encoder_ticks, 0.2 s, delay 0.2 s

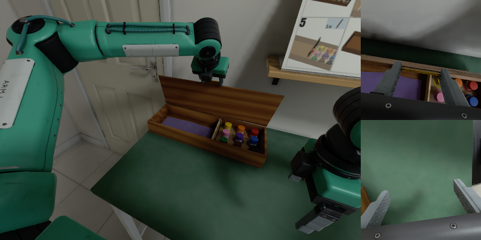R joints 129 43 -104 133 -61 81 -2, 368 -143 149, 1 0 -100, -100 5 -1, 100. L joints 124 33 -104 101 81 -71 67, 681 121 254, 66 -3 -75, -5 -100 0, 60. Torso joints 456. Base. Head 22 36. Camera 136 33 462, 75 30 -59, 37 -93 0
3517,2533,864,3566,1358,2971,2022,100,3456,2425,859,3192,2964,1239,2814,60,456,0,0,2048,2298,2457

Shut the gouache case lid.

3518,2533,864,3566,1358,2971,2021,100,3469,2461,845,3302,2914,1244,2897,57,455,0,0,2048,2298,2457
